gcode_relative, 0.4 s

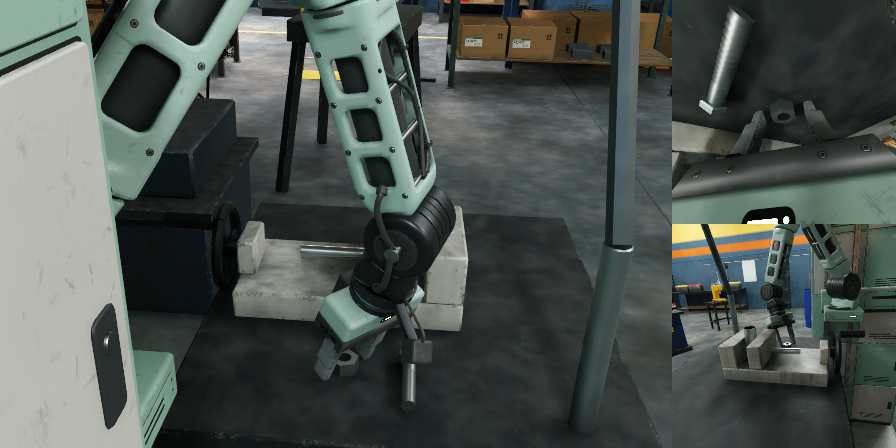R 457 -358 18, 28 29 -91, -72 69 0, 54. Camera -233 -413 525, 90 9 -43, 10 -99 1

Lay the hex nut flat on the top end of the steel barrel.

G91 G1 X0.0 Y0.0 Z0.0 A0.0 B0.3 C-0.1 S19.3
